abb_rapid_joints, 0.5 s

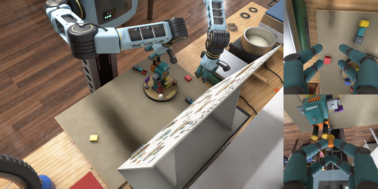R joints 104 16 -99 84 -47 95 -15, 374 -2 1113, -50 6 -86, -14 -99 1, 7, tips 18 -11 130, 19 12 130, -19 5 128, -19 -5 128. L joints 94 32 -104 78 -84 79 -44, 553 171 986, 0 0 -100, 3 -100 0, 31, tips 19 24 131, 19 -24 131, -19 -23 131, -19 23 131. Torso joints 765. Base. Camera 853 -526 1796, -42 40 -81, 67 74 2
T_ROB_R: MoveAbsJ [104.2,16.0,-98.8,84.0,-47.0,95.0,-15.0], vmax, fine, tool0;
T_ROB_R: g_MoveTo 6.9;
T_ROB_R: Set_thumb [18.3,-11.2,129.6];
T_ROB_R: Set_index [18.6,11.9,130.3];
T_ROB_R: Set_middle [-18.6,4.9,127.7];
T_ROB_R: Set_ring [-18.6,-4.9,127.6];
T_ROB_L: MoveAbsJ [93.6,32.3,-103.8,77.6,-84.5,79.0,-43.6], vmax, fine, tool0;
T_ROB_L: g_MoveTo 31.1;
T_ROB_L: Set_thumb [18.9,23.7,130.9];
T_ROB_L: Set_index [18.6,-23.6,131.0];
T_ROB_L: Set_middle [-18.6,-23.3,131.0];
T_ROB_L: Set_ring [-18.6,23.3,130.8];
Set_torso [765.3];
Set_base [0.0,0.0,0.0];

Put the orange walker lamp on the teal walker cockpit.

T_ROB_R: MoveAbsJ [101.3,9.4,-99.6,74.6,-48.2,92.5,-13.7], vmax, fine, tool0;
T_ROB_R: g_MoveTo 0.0;
T_ROB_R: Set_thumb [18.3,9.8,118.6];
T_ROB_R: Set_index [18.6,-21.6,108.8];
T_ROB_R: Set_middle [-18.6,-19.6,111.2];
T_ROB_R: Set_ring [-18.6,19.6,111.1];
T_ROB_L: MoveAbsJ [93.6,32.4,-103.8,77.7,-84.4,79.0,-43.6], vmax, fine, tool0;
T_ROB_L: g_MoveTo 31.0;
T_ROB_L: Set_thumb [19.0,23.6,130.9];
T_ROB_L: Set_index [18.6,-23.5,131.1];
T_ROB_L: Set_middle [-18.6,-23.5,131.0];
T_ROB_L: Set_ring [-18.6,23.4,130.6];
Set_base [-0.1,0.0,0.0];
